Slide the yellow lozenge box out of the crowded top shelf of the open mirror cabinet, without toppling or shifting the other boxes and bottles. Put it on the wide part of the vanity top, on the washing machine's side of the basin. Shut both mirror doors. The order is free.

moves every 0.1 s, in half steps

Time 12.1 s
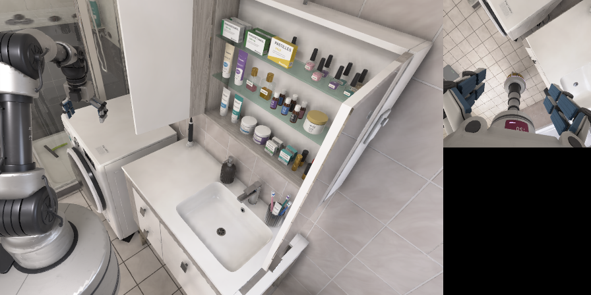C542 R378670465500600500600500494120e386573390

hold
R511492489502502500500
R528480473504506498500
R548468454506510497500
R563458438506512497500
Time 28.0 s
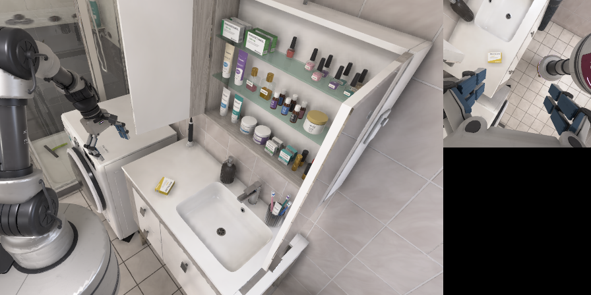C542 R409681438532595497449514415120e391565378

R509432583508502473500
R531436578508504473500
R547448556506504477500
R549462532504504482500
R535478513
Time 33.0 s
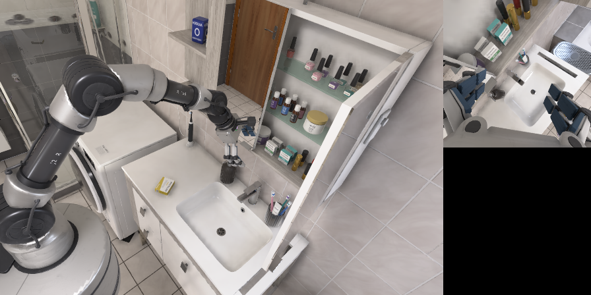C542 R534658419554582516470537412120e436574369

R497482396506482499500
R491484394504484500500
R489484399502486500500
R487486401500488498500
R485488403500488498500
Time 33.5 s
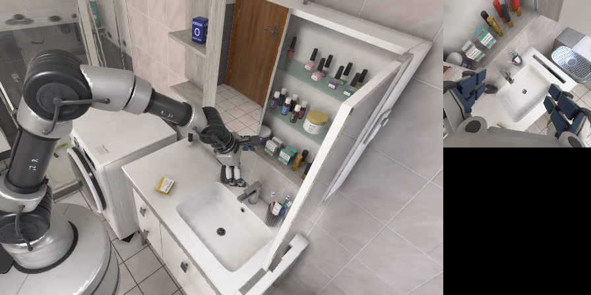C542 R532654393553581525482540410120e430566353

R485488403500490496500
R485490405498490496500
R485492403498492496500
R487492405497492494500
R489490403499490492500
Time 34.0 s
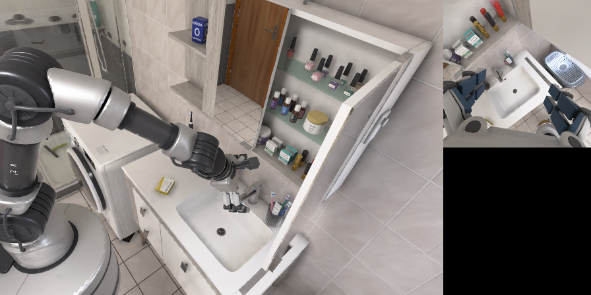C542 R529651369554579529491540409120e423561342

R491492402499490490500
R495492402499490490500
R501494403499490488500
R511496403499488484500
R522498406500486482500
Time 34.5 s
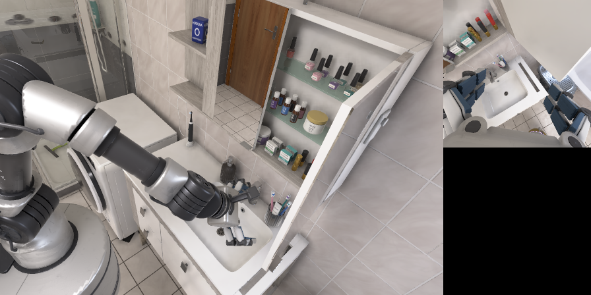C542 R529649344560572535505541409120e421561334

R540498412502484476500
R555498423502480474500
R565500444503478470500
R565502464505478469500
R559504491509480469500
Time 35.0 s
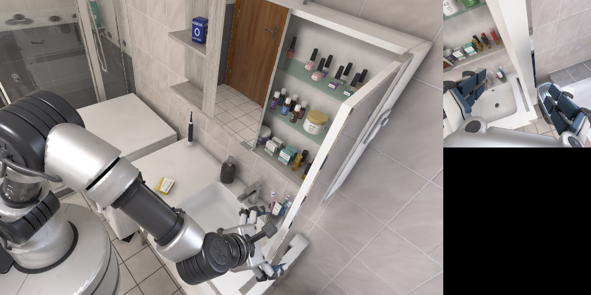C542 R543649330567555550531540414120e434568323

R549502510511480471500
R531502527512482477500
R513502531511486483500
R502500524
hold
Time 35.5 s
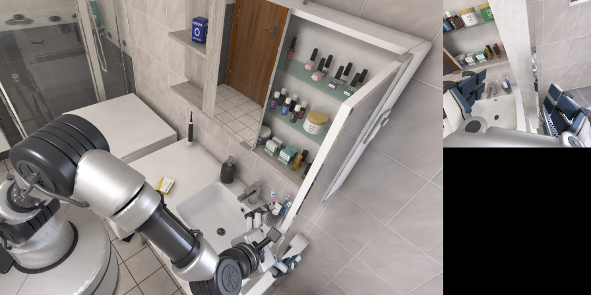C542 R549649335568541561547541422120e444575319

hold
R500500500500500500500
hold
R491502513504498500500
R475502530508494497500
R460504548510492497500
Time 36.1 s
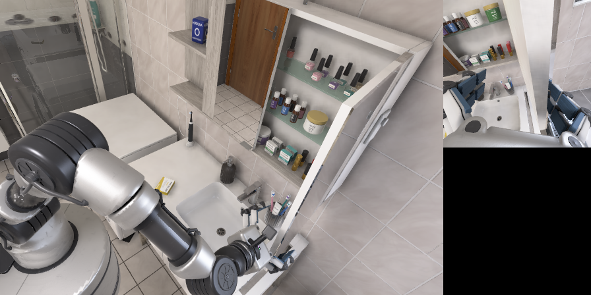C542 R546650338567538564549543424120e443574319

R451502557510492499500
R443502563512492503500
R438500570512492505500
R438502576512492505500
R441502584513492507500
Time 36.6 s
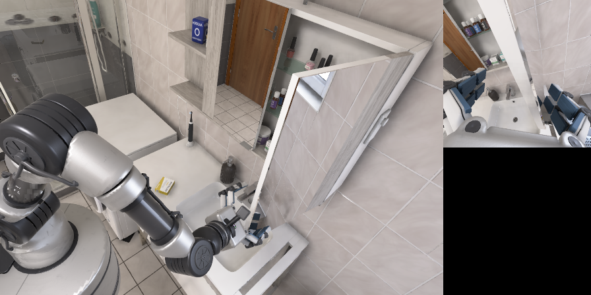C542 R531650355562532572552551432120e438570324

R448502587513492507500
R454500592513492507500
R460498596512490505500
R467498599512490505500
R477498602512490505500
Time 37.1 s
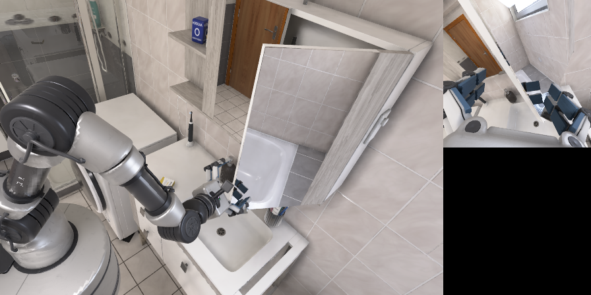C542 R521650379555527579554561441120e435567333

R485498604512490505500
R495498603512490505500
R503498602512490503500
R511498601512490501500
R519498601512490501500
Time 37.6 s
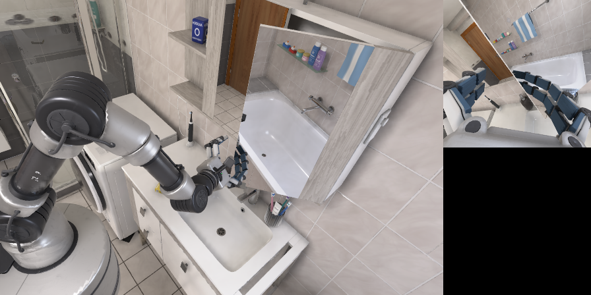C542 R521649405547520586556568453120e440570343

R527498598512492499500
R534498589510492499500
R537498581510494497500
R540498567508494497500
R537498557508496497500
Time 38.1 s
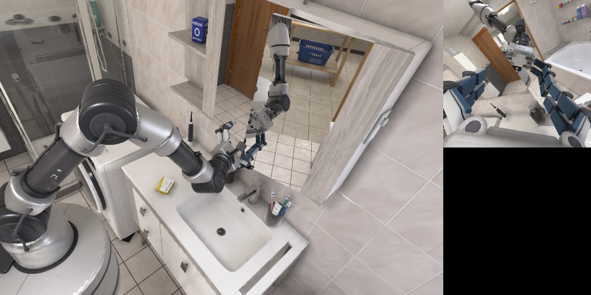C542 R529649426542513590560571462120e449578353

R536498549506496497500
R534498543506498495500
R529498538504498496500
R525500532504498498500
R520500526504498498500
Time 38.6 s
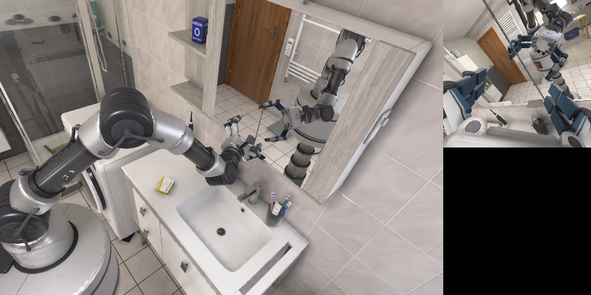C542 R536648436539508592563571467120e455585359

R516500519
R509498509
hold
hold
hold
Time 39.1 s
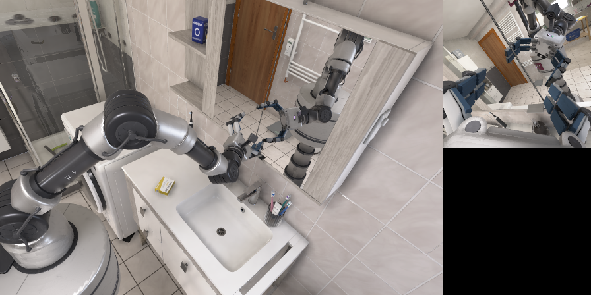C542 R538648438539507592563570468120e456587360

R489502491
R476502482500502502500
R461500469498504504500
R450498462499506506500
R444500457499506506500
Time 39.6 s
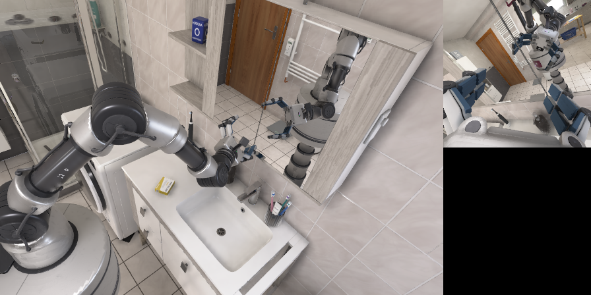C542 R529648432542509590560572465120e452582358

R444500457499506506500
R452500462498504504500
R465500471498504504500
R481502486
hold
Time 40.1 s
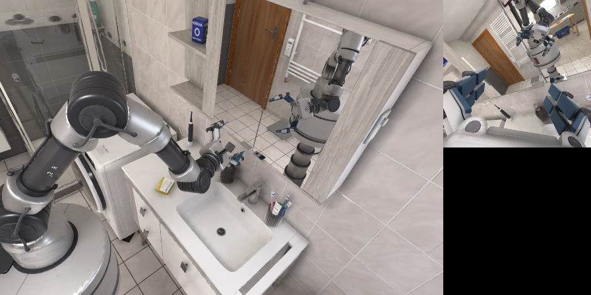C542 R520648424545511588556574462120e445575354

hold
hold
hold
hold
hold
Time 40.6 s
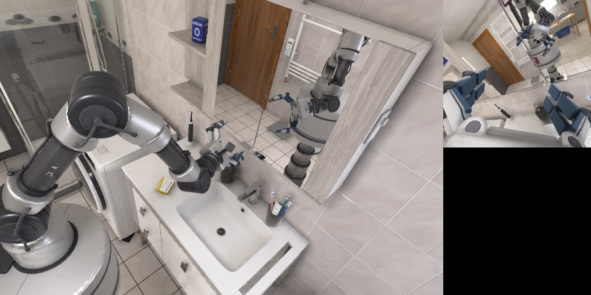C542 R520648424545511589556574462120e445575354

hold
hold
hold
hold
hold
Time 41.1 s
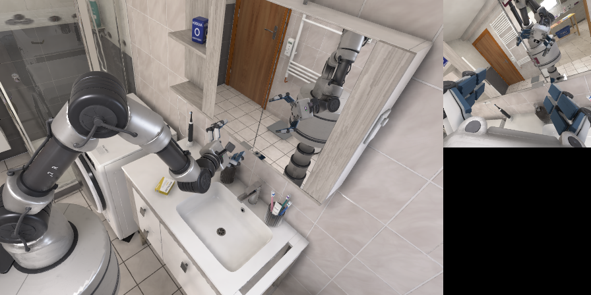C542 R520648424545511589556574462120e445575354

done
